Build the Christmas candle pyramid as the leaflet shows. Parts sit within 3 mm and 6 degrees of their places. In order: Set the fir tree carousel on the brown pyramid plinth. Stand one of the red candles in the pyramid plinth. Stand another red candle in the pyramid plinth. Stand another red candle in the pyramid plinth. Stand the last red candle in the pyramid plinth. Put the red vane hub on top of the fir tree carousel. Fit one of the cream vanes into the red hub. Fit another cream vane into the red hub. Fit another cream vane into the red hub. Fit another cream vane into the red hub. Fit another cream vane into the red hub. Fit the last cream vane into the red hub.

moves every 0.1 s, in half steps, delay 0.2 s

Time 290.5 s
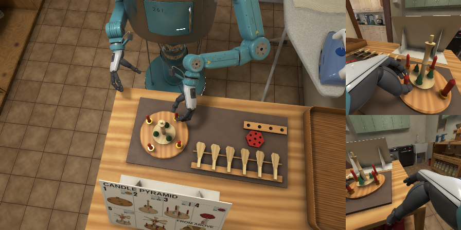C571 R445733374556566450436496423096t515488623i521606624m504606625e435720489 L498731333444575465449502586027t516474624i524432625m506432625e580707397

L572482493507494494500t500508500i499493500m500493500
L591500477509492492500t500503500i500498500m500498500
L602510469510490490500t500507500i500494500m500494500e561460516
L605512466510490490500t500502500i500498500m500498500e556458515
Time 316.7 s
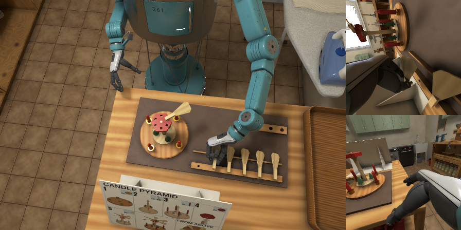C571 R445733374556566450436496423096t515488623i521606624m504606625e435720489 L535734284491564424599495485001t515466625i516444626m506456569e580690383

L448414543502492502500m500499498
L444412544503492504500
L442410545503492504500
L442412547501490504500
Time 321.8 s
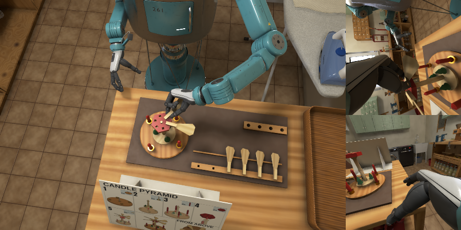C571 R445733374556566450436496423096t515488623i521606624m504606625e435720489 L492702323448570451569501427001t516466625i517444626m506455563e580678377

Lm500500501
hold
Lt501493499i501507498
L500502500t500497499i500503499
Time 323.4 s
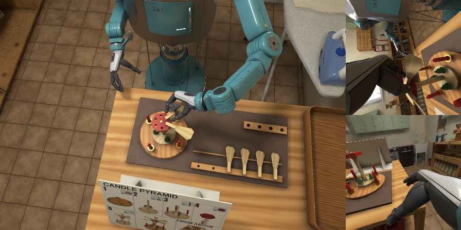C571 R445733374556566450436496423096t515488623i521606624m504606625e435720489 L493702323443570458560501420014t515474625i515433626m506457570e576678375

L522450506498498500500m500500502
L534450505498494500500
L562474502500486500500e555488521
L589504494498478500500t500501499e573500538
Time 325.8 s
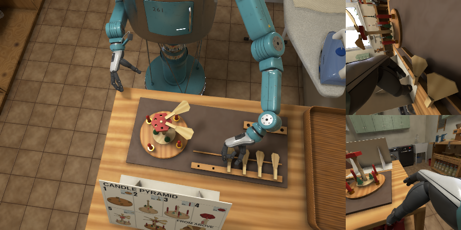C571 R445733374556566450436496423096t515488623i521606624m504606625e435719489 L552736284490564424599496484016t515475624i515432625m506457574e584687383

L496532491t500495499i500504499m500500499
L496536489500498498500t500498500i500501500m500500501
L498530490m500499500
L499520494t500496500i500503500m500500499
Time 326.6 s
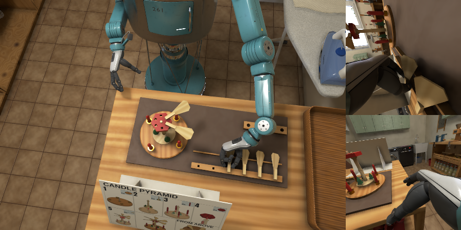C571 R445733375556566450436496423096t515488623i521606624m504606625e435719489 L551744281492564424599494484009t515470624i515435625m506456573e574687379

Lt500497500i500503500
Lt500494500i500506500
Lt500499500i501507500
hold
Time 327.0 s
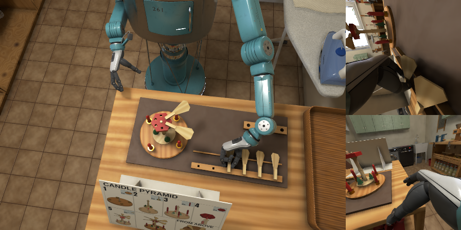C571 R445733375556566450436496423096t515488623i521606624m504606625e435719489 L551744282491564424599495484006t515468625i515437626m506456574e574687378

Lt500500499i501508499
Li501509499
Lt500494499i501507498
L503498495t501489497i502510496m500500498
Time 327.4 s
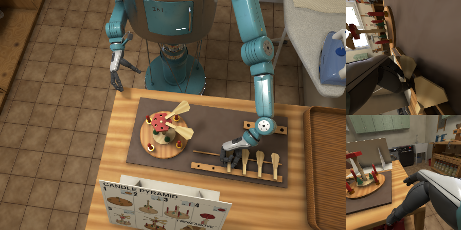C571 R445733375556566450436496423096t515488623i521606624m504606625e435719489 L551744282491564424599495484003t515468625i516442626m506456574e574687378

L501478496t501484495i502514494m500500497
L502450498t501483495i502513494m500500497
L495422503t501487496i502511495m500500497
L484402511500498500500t501492498i501508497m500500497e568474521
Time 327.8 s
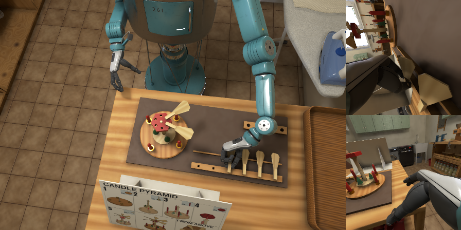C571 R445733374556566450436496423096t515488623i521606624m504606625e435720489 L551742281491564424599494484001t515466625i516445626m506456573e576687379

L466396523500496502500t501494499i501507498m500500497e568466521
L452398532500494502500t501493498i501508497m500500497
L437406542500494502500t501493498m500500497
L428412548503494504500i501507497m500500497
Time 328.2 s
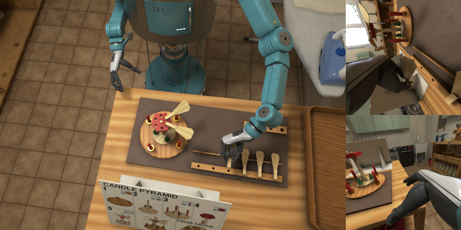C571 R445733374556566450436496423096t515488623i521606624m504606625e434719489 L546720284494564424599494487001t515466625i516443626m506456569e589682383

L424416548503492504500i501507498
L424418548501492504500
L421426553501492504500
L416434556503492504500
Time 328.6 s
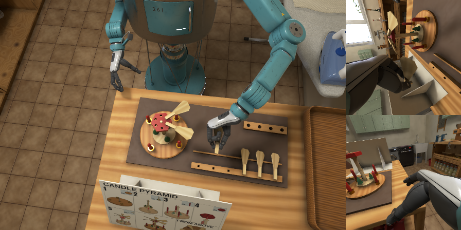C571 R445733374556566450436496423096t515488623i521606624m504606625e434719489 L531701294497565424600495493001t515466624i516443626m507456566e597674385

L408450558503492504500
L404466561503490504500
L401486565503490504500
L399500566500492502500
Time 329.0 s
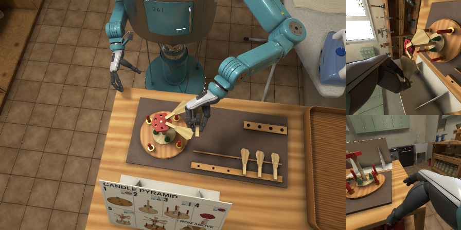C571 R445733374556566450436496423096t515488623i521606624m504606625e435719489 L513688307501565424600497499001t515466624i516443626m507456565e594670382

L401510565500492502500
L405514563501492504500
L424522548500494502500e441518482
L450528533500496502500
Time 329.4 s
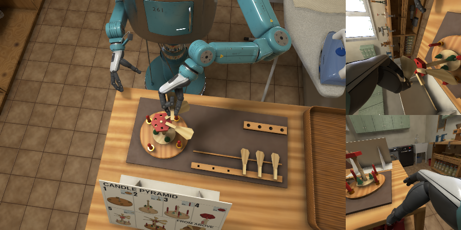C571 R445733374556566450436496423096t515488623i521606624m504606625e435719489 L494688319504566425600499505001t515466624i516443626m507456565e582672376

L475532517
L491532506
L498522500
hold
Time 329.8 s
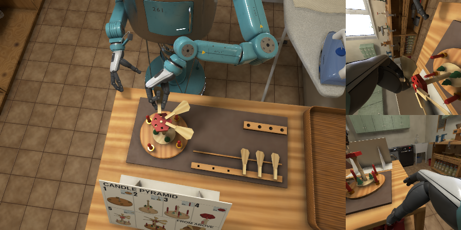C571 R445733374556566450436496423096t515488623i521606624m504606625e435719489 L482693327506566425600500508001t515466624i516443626m507456565e572677374

hold
hold
hold
L504504497503492505500
L505508495506488509500t502493498
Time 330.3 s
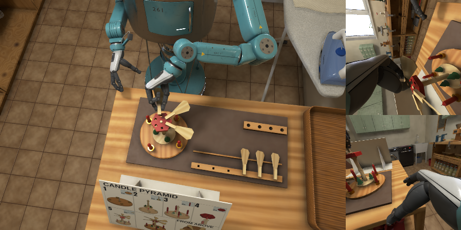C571 R445733374556566450436496423096t515488623i521606624m504606625e435719489 L482696327506566425600500508001t515466624i516443626m507456565e572679374

L504510497504490507500
L500510500
L498510500500500500500
L500512500
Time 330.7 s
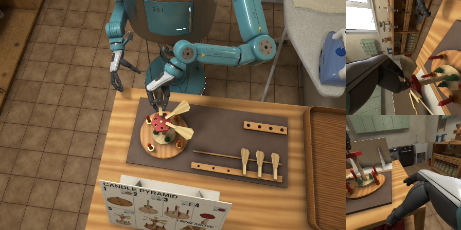C571 R445733374556566450436496423096t515488623i521606624m504606625e435719489 L483698327507568427599505514001t515466624i516443626m507456565e572681375

L500516500
L500516500
L500510500
L500506500
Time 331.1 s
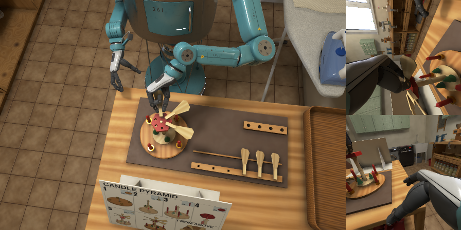C571 R445733374556566450436496423096t515488623i521606624m504606625e435719489 L483701327507568427599504514001t515466624i516443626m507456565e572682375

hold
hold
hold
L510500500500518500500
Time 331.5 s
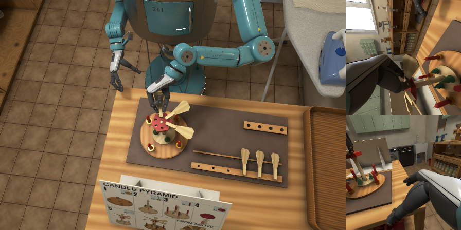C571 R445733374556566450436496423096t515488623i521606624m504606625e435719489 L483702327507568427599505514001t515466624i516443626m507456565e572683376

L518500500500538500500
L526498499500548500500i501508497
L526500497502550500500t501492498i501510497m500499499
L523500493502550500500t501490497i502511496m500499498
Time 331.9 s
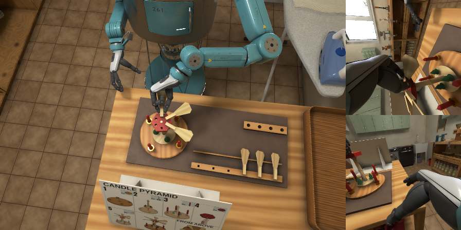C571 R445733374556566450436496423096t515488623i521606624m504606625e434719489 L485702327494568427600504496001t515466624i516443626m507456565e578681377

L525500491500548500500t501489497i502512496
L524500487500548500500t502487496i502513495
L521498485500548502500t502486496i502514495m500500499
L517498484500550502500
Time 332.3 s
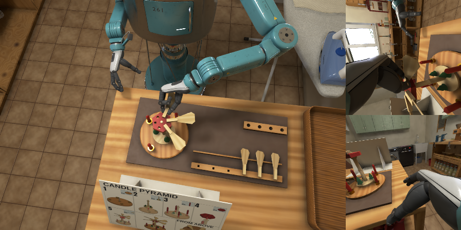C571 R445733374556566450436496423096t515488623i521606624m504606625e434719489 L489702326469569434592504461001t515466624i516444626m507455564e588672379

L517500484500550500500
L513500485500546500500
L510500488500538500500
L505500493498522500500t502489497i502512496
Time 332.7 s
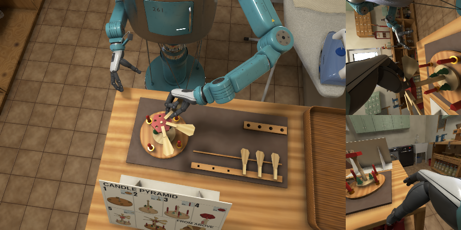C571 R445733374556566450436496423096t515488623i521606624m504606625e435719489 L492702323448569450572505431001t515465624i516444626m507455563e585674378

L502500498498508500500t502493498i502508497
Lt501494498
Li501507497m500500501
L500500500i500506498
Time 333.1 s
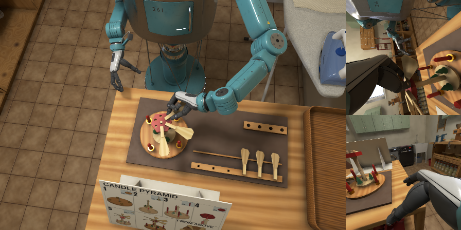C571 R445733374556566450436496423096t515488623i521606624m504606625e435719489 L493702322440568457561505421001t515466625i516443626m507455563e579675375

Lt500497499i500503499
L500502500t500500501i501500500m500500499
Lt500501500i500499500m500500499
Lt500502500i500498500
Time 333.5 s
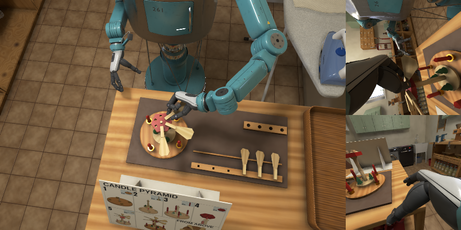C571 R445733374556566450436496423096t515488623i521606624m504606625e435719489 L493702322441568457562504421002t515466624i516443626m507455564e579674375

Li500498500
Lt501504500i500496500
Lt500507500i499492500m500502503
Lt500505500m500502505
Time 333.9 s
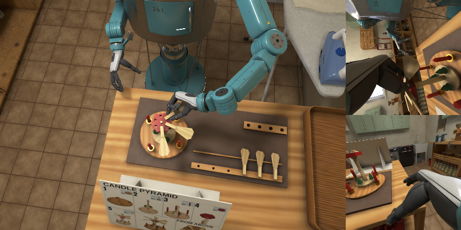C571 R445733374556566450436496423096t515488623i521606624m504606625e435719489 L493702322441568457562504421005t515468625i516441626m507455563e579675375

Lm500501508
hold
Lm500500504
L504486501m500500502
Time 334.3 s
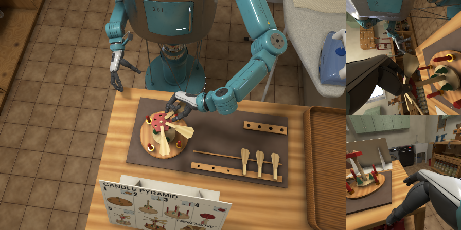C571 R445733374556566450436496423096t515488623i521606624m504606625e435719489 L493702322441568457562504421013t515474625i515433626m507457569e579675375

L507468505m500500502
L510452508m499500502e516472499
L512442510
L509436506t500499500m500499502
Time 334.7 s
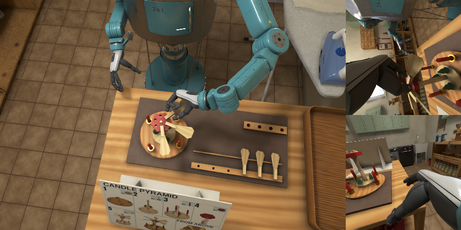C571 R445733374556566450436496423096t515488623i521606624m504606625e435719489 L494699323441568457562504422014t515474625i515433626m507457572e580673375

L505434505
L502442502
L500458502
L500476500
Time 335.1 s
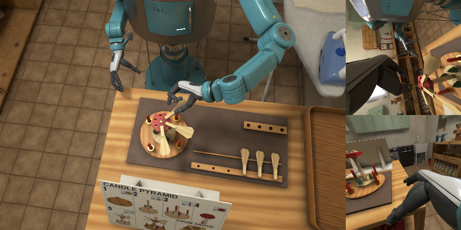C571 R445733374556566450436496423096t515488623i521606624m504606625e435720489 L496684324441568457562504422014t515473625i515433626m507456574e583667375

L500490500
hold
hold
B501502499
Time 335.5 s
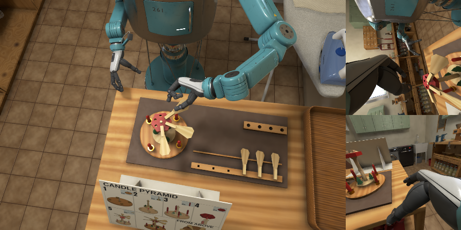C571 R445733374556566450436496423096t515488623i521606624m504606625e435720489 L496679324441568457562504421013t515473625i515433626m507456575e582664374

B504510492
B508524482
B513538472
B517547466
B518550464
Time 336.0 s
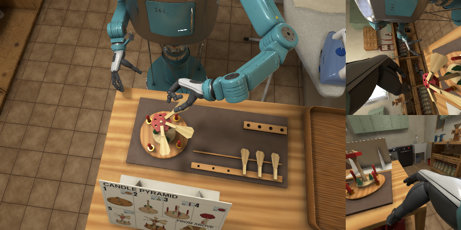C571 R447733374555565448434496425096t515488623i521606624m504606625e440720488 L496679322440568459560504420013t515473625i515433626m507456575e585664370

B517546466
B514537473
B509524482
B503510492
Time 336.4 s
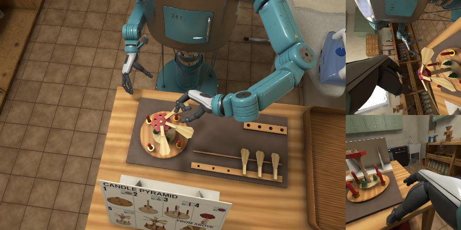C571 R458733370550566443427496431096t515488623i521606624m504606625e463720484 L502680314436568465552505415013t515473625i515433626m507456575e595664351

hold
hold
hold
hold
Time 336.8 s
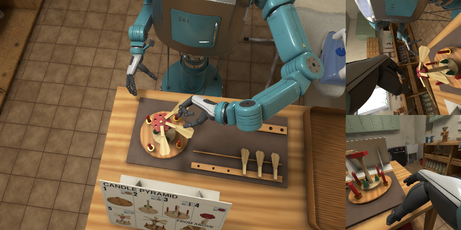C571 R462733368547566441424496435096t515488623i521606624m504606625e471720483 L504679310434568468548505412013t515473625i515433626m507456575e597664345

hold
hold
hold
hold
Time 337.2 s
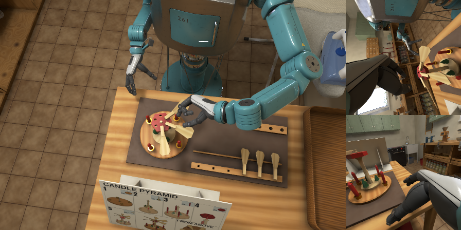C571 R462733368547566441424496435096t515488623i521606624m504606625e470720483 L503679310434568468548504412013t515473625i515433626m507456575e597664345

L513512485500494500500t500501500
L526528468500486498500
L541542451501478496500
L553554438501472496500
L558560433501468496500
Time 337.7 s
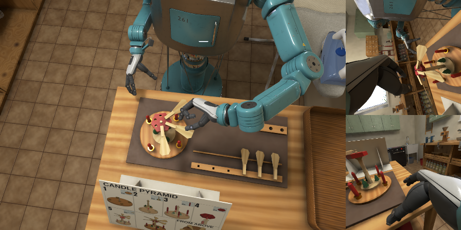C571 R462733368547566441424496435096t515488623i521606624m504606625e470720483 L506682307436568464552504415014t515473625i515433626m507456575e599665346

L563562432501466496500i500499500
L569564437499466494500e534512515
L575566446499464494500t500501500e539512519
L579566459501464494500e544516526
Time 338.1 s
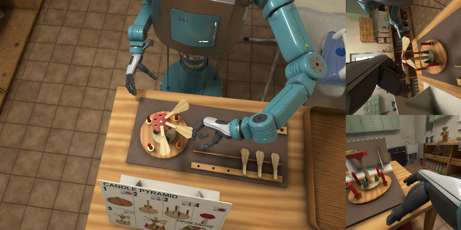C571 R462733368547566441424496435096t515488623i521606624m504606625e470720483 L519695292448571452570503429014t515474625i515433626m507456575e604670348

L584568472501464494500e551516530
L589568484501464494500e557514537
L593564493501466496500e560510543
L594562501499466496500
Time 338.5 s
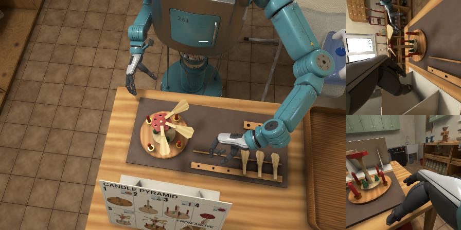C571 R462733368547566441424496435096t515488623i521606624m504606625e470720483 L534707283463573442585500447015t515475625i515432626m507456575e614673353

L593564505501468496500
L580562504501472496500
L563558499499478496500
L536550497500486498500
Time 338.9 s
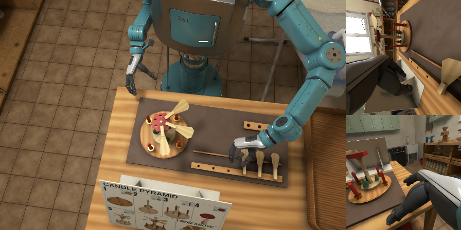C571 R462733368547566441424496435096t515488623i521606624m504606625e470720483 L557723281484574435596497473016t515475625i515432626m507456575e626675362

L515540493
L503522493
L500508498
hold
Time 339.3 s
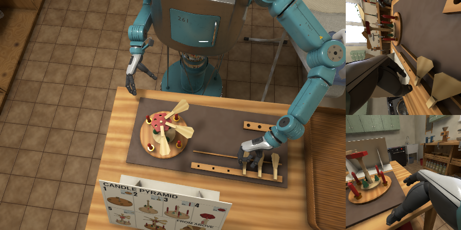C571 R462733368547566441424496435096t515488623i521606624m504606625e470720483 L567734281493574433599495484016t515475625i515432626m507456575e628678366

hold
hold
L497516496t500499500i500501500
L497532495502500498500t500498500i500502500
L499538494t500494499i500506499m500500499
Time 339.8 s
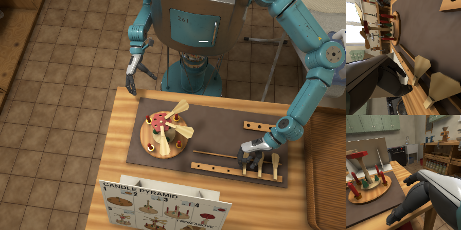C571 R462733368547566441424496435096t515488623i521606624m504606625e470720483 L567735280493574433599495484016t515475625i515432626m507456575e628679366

L499532494t500497500i500504500
L501522496t500495500i500506500
L500512498t500496500i500505500
Lt500496500i500506500
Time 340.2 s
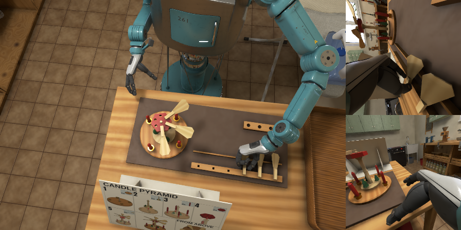C571 R462733368547566441424496435096t515488623i521606624m504606625e470720483 L567742279493575434599494484011t515472624i515435625m507456574e625682365

Lt500495500i501506500m500500501
Lt500495500i501506500
Lt500501500i501507500
Lt500495499i501506498m500500499
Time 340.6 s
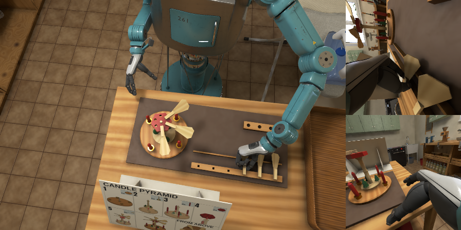C571 R462733368547566441424496435096t515488623i521606624m504606625e470720483 L566744279493575434599494484004t515468624i516441626m507456574e624683365

Lt501490497i502510496m500500497
Lt501484494i502512494
Lt502485495m500500497
Lt501485495i502514495m500500497
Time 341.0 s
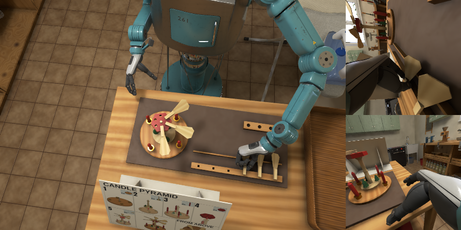C571 R462733368547566441424496435096t515488623i521606624m504606625e470720483 L566744279493575434599494484002t515467625i516444626m507456574e624683364

Lm500500497
L500496500m500500497
L500480500
L500462500m500500497e512474498
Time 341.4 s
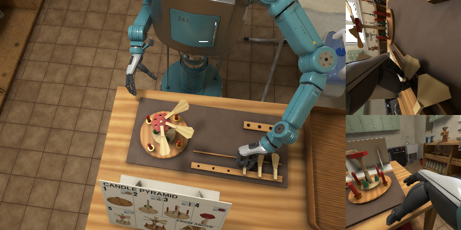C571 R462733368547566441424496435096t515488623i521606624m504606625e470720483 L566744279493575434599494484001t515465624i516444626m507456570e624683365

L496452501500498500500
L488450502
L468446505500498502500t502486496m500500497
L446438507502496502500
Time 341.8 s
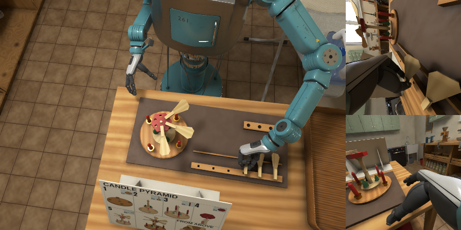C571 R462733368547566441424496435096t515488623i521606624m504606625e470719483 L566737279494574434599494485001t515465624i516444626m507456567e626679364

L429432513502494502500
L417428515502492502500m500499498
L413426516503492504500
L411424514503492504500
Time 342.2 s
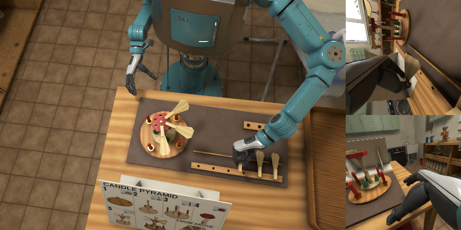C571 R462733368547566441424496435096t515488623i521606624m504606625e470719483 L556724281495575434599495487001t515465624i516444626m507456564e626673362

L411426514503492504500e460472465
L411426516503490504500
L411430525501490504500
L409436535500492502500
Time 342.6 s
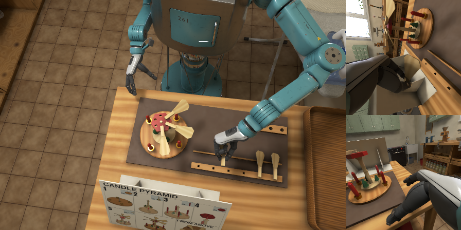C571 R462733368547566441424496435096t515488623i521606624m504606625e470719483 L537708284498576435600497493001t515465624i516444626m507455563e618668355

L409446545502492502500
L409456554503490504500
L411470565503490504500
L415480575503492504500
